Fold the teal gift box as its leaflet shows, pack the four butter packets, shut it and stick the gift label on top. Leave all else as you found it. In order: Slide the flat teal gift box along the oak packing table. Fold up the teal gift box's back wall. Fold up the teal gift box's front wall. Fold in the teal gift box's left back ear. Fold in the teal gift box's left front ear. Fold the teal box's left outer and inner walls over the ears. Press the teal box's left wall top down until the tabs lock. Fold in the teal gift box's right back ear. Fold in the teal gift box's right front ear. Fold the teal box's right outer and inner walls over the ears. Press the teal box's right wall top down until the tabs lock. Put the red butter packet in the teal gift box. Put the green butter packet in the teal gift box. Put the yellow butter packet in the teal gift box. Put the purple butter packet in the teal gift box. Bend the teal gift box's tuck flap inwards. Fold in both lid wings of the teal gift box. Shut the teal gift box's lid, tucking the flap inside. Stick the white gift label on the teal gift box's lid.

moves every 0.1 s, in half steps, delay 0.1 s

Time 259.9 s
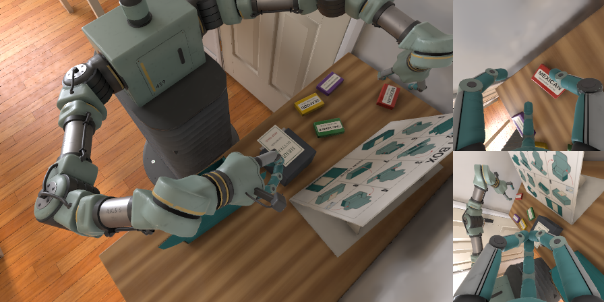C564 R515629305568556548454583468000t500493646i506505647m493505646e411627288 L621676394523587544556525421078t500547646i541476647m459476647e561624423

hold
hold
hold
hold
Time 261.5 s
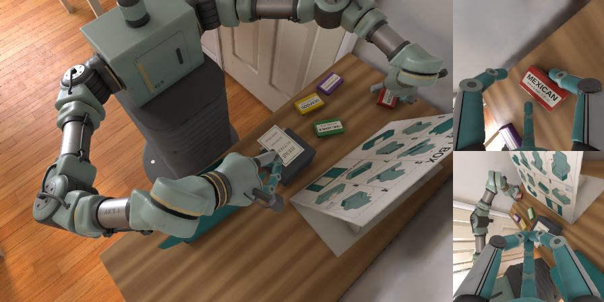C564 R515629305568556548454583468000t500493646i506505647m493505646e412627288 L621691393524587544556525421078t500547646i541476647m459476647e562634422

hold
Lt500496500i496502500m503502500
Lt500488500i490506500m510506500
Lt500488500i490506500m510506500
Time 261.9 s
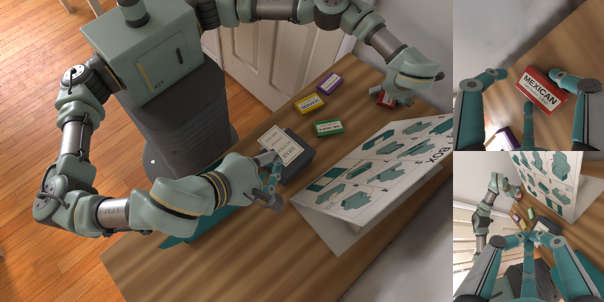C564 R514629305568556548454583468000t500493646i506505647m493505646e412627288 L621694393524587544556525421075t500545646i539477647m461477647e563635422

L496496502t500496500i497502500m503502500
Lt500497499i495504498m505503499
Lt500494498i492505497m509506497
Lt500491498i489506497m511507497
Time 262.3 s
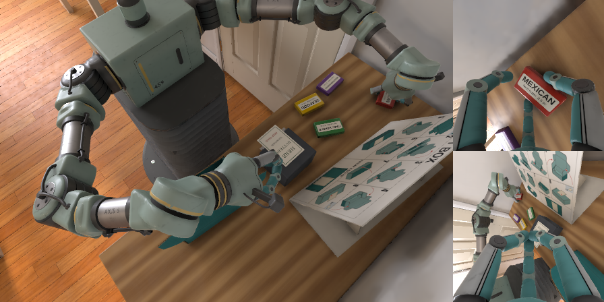C564 R515629305568556548454583468000t500493646i506505647m493505646e412627288 L621694393524587544556525421060t500538646i532481647m467480647e563635422

Ri496497498
Lt500490498i494504499m509509498
Lt500490498i496503499m509510497
Lm508511497
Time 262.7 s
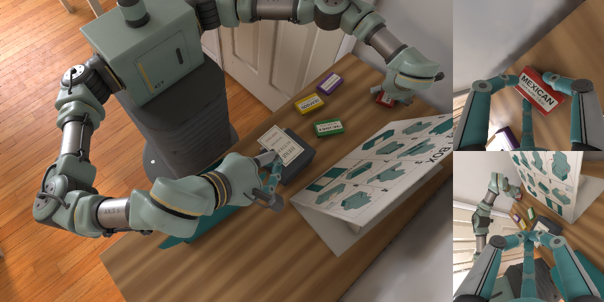C564 R515629305568556548454583468000t500493646i506505647m493505646e412627288 L621694393524587544556525421047t500535646i521488644m471480646e563635422

hold
hold
L496476502t500493498i501499500m506511497
L491456498i502498501m506511498
L462426480500502500500m505510498
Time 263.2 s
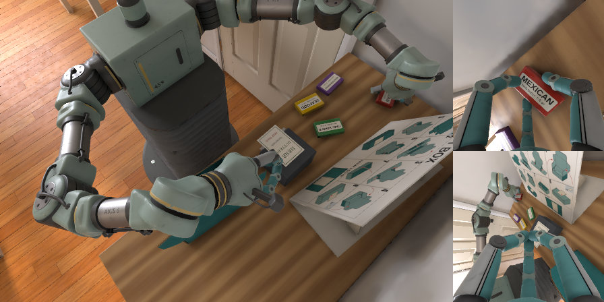C564 R515629305568556548454583468000t500493646i506505647m493505646e412627288 L621693393524587544556525421046t500535646i520489643m471480646e563635422

L426412460500510500500i501499501m506510498
L389414442500524500500t500492498m508511497
L367430431500542500500i499501500
L355446426500554500500
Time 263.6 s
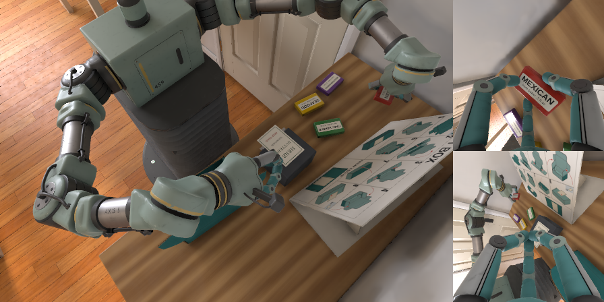C564 R515629305568556548454583468000t500493646i506505647m493505646e412627288 L609679386527587542549525416048t500535646i521487644m470481647e561622425

L352458423500560500500e487462500
L351466422500562500500m507510497e487474484
L349474420500564500500t500493498i501499500
L349476420500564500500m506510497
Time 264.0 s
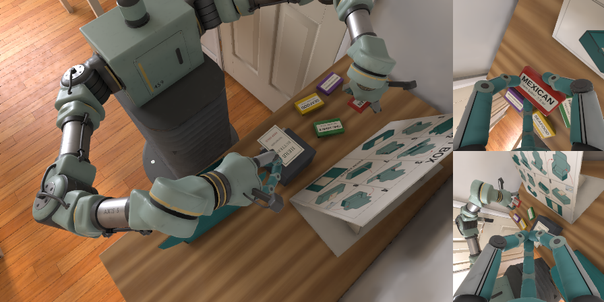C564 R514629305568556548454583468000t500493646i506505647m493505646e412627288 L586673373540586530518525405047t500535646i520488644m469481647e558616425

L349480420500564503500i502499500
L349482420500564503500i501500500
L351486419500564503500t500491498i499501499m509511497
L352488420500564500500i497502499
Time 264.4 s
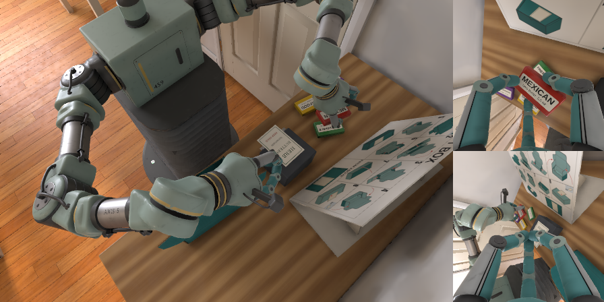C564 R514629305568556548454583468000t500493646i506505647m493505646e412627288 L564670360548586516487525404048t500535646i522487644m469481646e555613419

L352490420500562500500m510511496e461496419
L351492422500562500500t500490498
L351492422499564502500t500491498m509511497
L354494422499564502500i501499500m508511497
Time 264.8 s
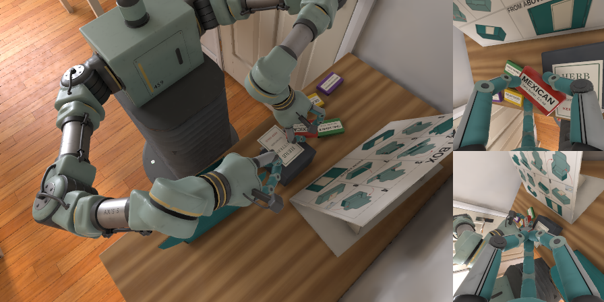C564 R514630304568556548454583468000t500493646i506505647m493505646e412627288 L540669346551586498454526415046t500535646i519489643m469481646e549611406

L354496422499564502500t500492498i502499501m507510498
L354500422502564501500t500493498i503498501m506509498
L354502422502564501500i503498501m505509498e437516417
L354504422500564500500t500494499
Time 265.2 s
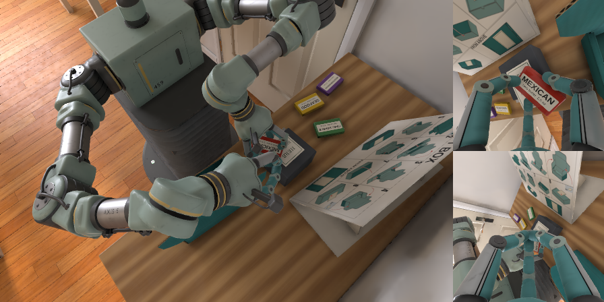C564 R514629304568556548454583468000t500493646i506505647m493505646e412627288 L512669330545586478423526441048t500535647i521488644m469481647e536610388

L355508423499564502500m506509498
L357512421499564502500t500492498i499500500m508509497
L365514426499560502500i499501500m508509497
L404510449499544502500
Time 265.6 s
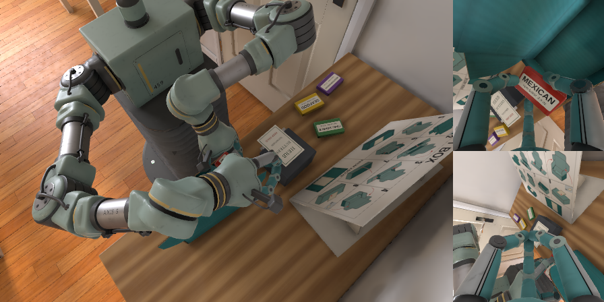C564 R514629304568555548454583468000t500493646i506505647m493505646e412627288 L491670318536587465408525469049t500536647i522487644m468482647e527613379

L448504474
L484500494
hold
hold
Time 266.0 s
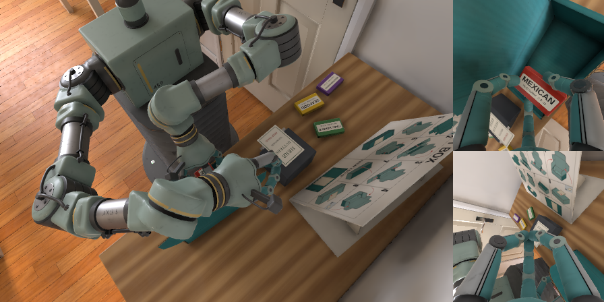C564 R514629304568555548454583468000t500493646i506505647m493505646e412627288 L478672311528587459404525487048t500535647i522488644m468482647e521615373

hold
Lt500493498i501499500m507508497
hold
L505496504
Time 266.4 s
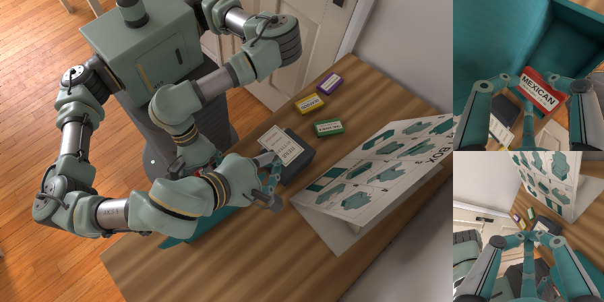C564 R514629304568555548454583468000t500493646i506505647m493505646e412627288 L478672311528587459404525487049t500535647i522487644m468482647e521615373

hold
Lt500491498i498501499m510510497
Lt500490498i497502499
Lt500490497
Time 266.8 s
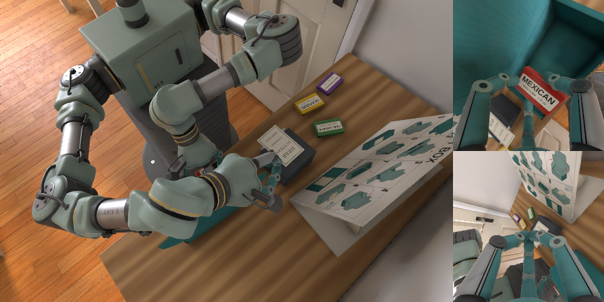C564 R514629304568555548454583468000t500493646i506505647m493505646e412627288 L479672311528587459404525487049t500535647i522487644m468482646e521615373

Lm510511497
Lt500492498i501500500m508510497
L500510503501500496500t500494499i502499501m507509498
L499532502506502490500i503498501m506509498e484520481
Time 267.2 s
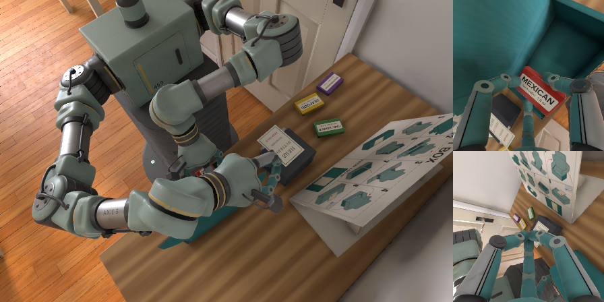C564 R514629304568555548454583468000t500493646i506505647m493505646e412627288 L479672311528587459404525487047t500535646i520489643m469481647e521615373

L496554499510502485500
L497566497510502485500t500494498i502499501m505508498
L500568494509502487500
L504566493506502490500m506508498
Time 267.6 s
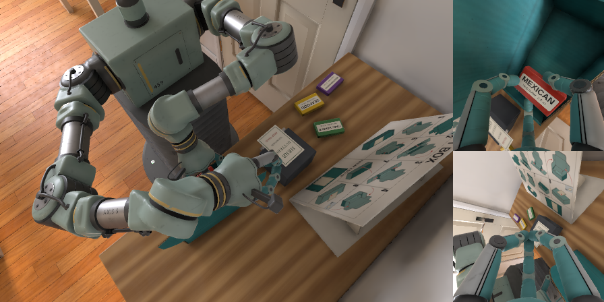C564 R514629304568555548454583468000t500493646i506505647m493505646e412627288 L479679311533586462406532489049t500535647i523487644m468482647e518618370

L507558492504500493500t500492498i499500499m507509497
L507546492t500491498i498501499m509510497
L505530494t500496499i499501500m504505499
Lt500501500i501500501m500500501
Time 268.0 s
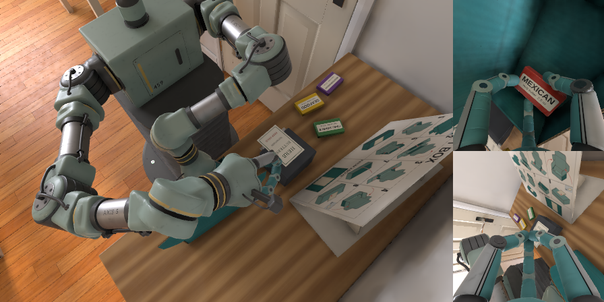C564 R514629304568555548454583468000t500493646i506505647m493505646e412627288 L480690309538586465407537490049t500535647i522487644m468482647e515623367

Lt500502500i503499501m499499500
Lt500503500i504498501m498499500
Lt500503500i505497500m497499499
Lt500507500i512493501m493497500
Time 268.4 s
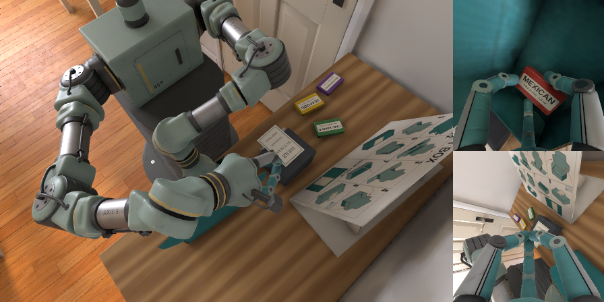C564 R514629304568555548454583468000t500493646i506505647m493505646e412627288 L480692308538586465408537490054t500538647i525486645m467480647e515625366

Lt500505500i511493501m494497500
Li509494501m497498500
Lt500502500i505497501
Lt500502500i503498500
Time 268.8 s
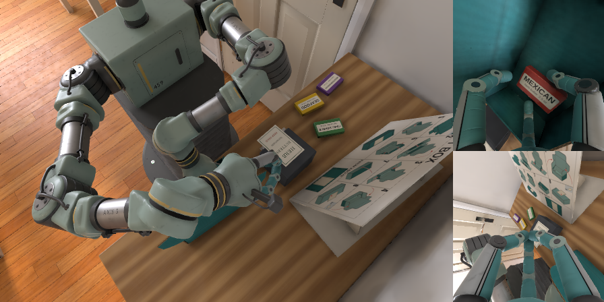C564 R514629304568555548454583468000t500493646i506505647m493505646e412627288 L480692308538586465407537490070t500543647i535480646m461478647e515625366

hold
Lt500502500
hold
Lt500502500
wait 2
L498468506
L495436512500498500500
L493406515499498502500
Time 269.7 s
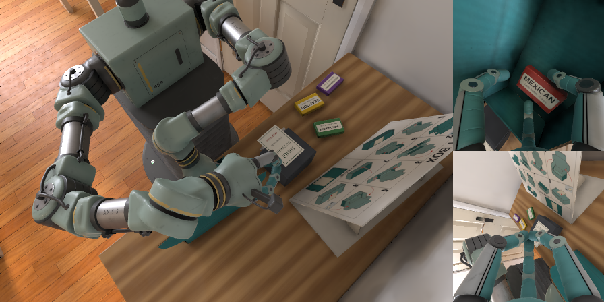C564 R514630304568555548454583468000t500493646i506505647m493505646e412627288 L480691309538586465407537490073t500545646i538478646m461478647e515624366

L498400524496494505500t500502500i503498500m498499499e508446525
L528414553496482505500m498499500e534452540
L564436585496468505500i502499500m498499500e561460555
L597456605495456503500e579466568
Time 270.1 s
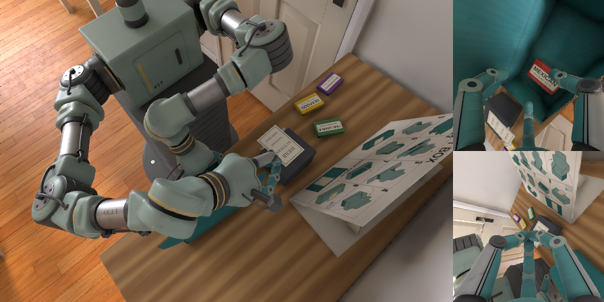C564 R514629304568555548454583469000t500493646i506505647m493505646e412627288 L481675314538586466408535484077t500547646i540477646m460477647e519613373

L615466609495452503500e587474577
L623476606496450502500e589482584
L628484602496450502500e587492588
L632490598496450502500
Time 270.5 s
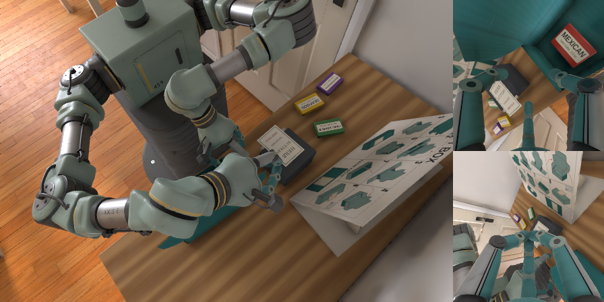C564 R514629304568556548454583468000t500493646i506505647m493505646e412627288 L500670331544586474414532459078t500547646i541477646m460477647e533609387

L637494592496450502500
L640498586496450502500
L644502581497450500500
L645506574497452500500
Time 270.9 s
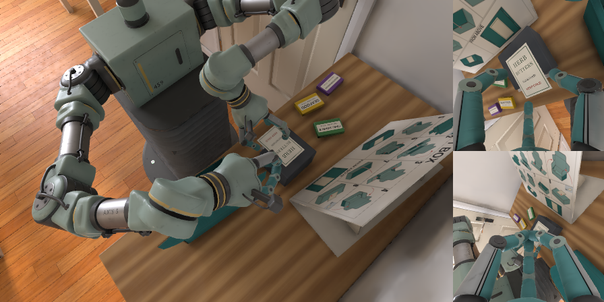C564 R514629304568555548454583468000t500493646i506505647m493505646e412627288 L523669346549586485429529436078t500547646i541477646m460477647e547609404

L646510570496452502500e558528598
L649516563496450502500e552536590
L652520557496450502500
L655526547496450502500
